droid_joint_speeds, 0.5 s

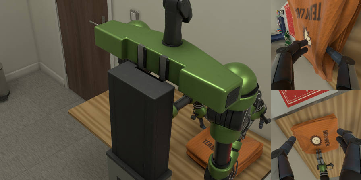R joints -14 3 134 -18 -100 -162, 461 -160 1067, 0 0 -100, -97 23 0, 110, tips 0 -64 145, 12 63 147, -12 63 147. L joints -3 8 91 10 -98 -88, 510 71 886, -4 -76 -65, 4 65 -76, 41, tips 0 30 145, 12 -28 147, -12 -28 147. Torso joints 695. Base. Camera -716 -625 2109, 56 60 -58, 73 -68 0

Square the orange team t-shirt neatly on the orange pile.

[0.00, 0.00, 0.00, 0.00, 0.00, 0.00, 0.13, 0.000, 0.000, 0.000, 0.000, 0.000, 0.000, 0.000, 0.000, 0.000, 0.08, 0.00, 0.02, 0.00, -0.04, -0.07, 0.68, 0.000, 0.000, 0.000, 0.000, 0.000, 0.000, 0.000, 0.000, 0.000, 0.000, 0.000, 0.000, 0.000]
